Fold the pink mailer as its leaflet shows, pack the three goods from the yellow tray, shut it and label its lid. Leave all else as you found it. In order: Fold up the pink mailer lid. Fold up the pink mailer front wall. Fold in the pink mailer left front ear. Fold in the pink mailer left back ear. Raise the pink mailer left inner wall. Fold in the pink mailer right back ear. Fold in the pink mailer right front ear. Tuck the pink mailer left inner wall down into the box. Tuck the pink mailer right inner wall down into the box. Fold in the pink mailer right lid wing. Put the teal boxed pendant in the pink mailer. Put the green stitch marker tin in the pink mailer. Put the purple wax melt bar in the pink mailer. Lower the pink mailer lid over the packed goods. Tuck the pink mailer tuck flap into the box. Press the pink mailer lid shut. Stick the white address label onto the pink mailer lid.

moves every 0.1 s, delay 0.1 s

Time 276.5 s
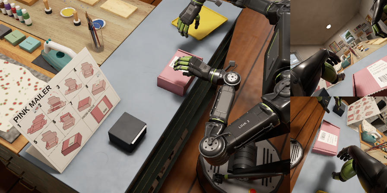C553 R556734531513598511424517437054t515512624i521582625m504581625r487582622l473585609e624719574 L540731466434564538556577468040t515481624i521426625m504426625r487426622l473423610e561730366

hold
hold
hold
hold
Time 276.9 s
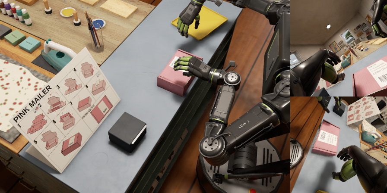C553 R556734531513598511424517437054t515512624i521582625m504581625r487582622l473585609e624719574 L541731466434564538556577468040t515481624i521426625m504426625r487426622l473423610e561730366

R501499499
hold
hold
hold
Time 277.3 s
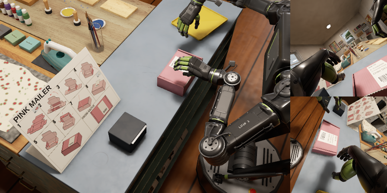C553 R556734531513598511424517437054t515512624i521582625m504581625r487582622l473585609e624719574 L541731466434564538556577468040t515481624i521426625m504426625r487426622l473423610e561730366

done
